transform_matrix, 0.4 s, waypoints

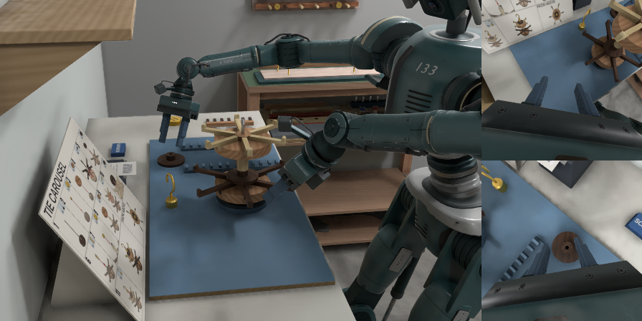R 593 -425 81, 31 34 -89, 73 -68 0, 48. L 446 113 196, 43 -46 -78, -74 -67 -1, 52. Base. Camera 759 1068 756, -22 -87 -44, -97 24 1
right matrix: 0.608 0.730 0.312 0.593 0.647 -0.683 0.338 -0.425 0.460 -0.004 -0.888 0.081; gripper: 0.048
left matrix: 0.517 -0.743 0.426 0.446 -0.579 -0.670 -0.465 0.113 0.631 -0.007 -0.776 0.196; gripper: 0.052
base: 0.000 0.000 0.000

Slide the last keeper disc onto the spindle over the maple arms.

right matrix: 0.621 0.713 0.327 0.597 0.629 -0.702 0.335 -0.431 0.468 -0.003 -0.884 0.038
left matrix: 0.516 -0.743 0.426 0.446 -0.579 -0.670 -0.465 0.113 0.631 -0.007 -0.776 0.196
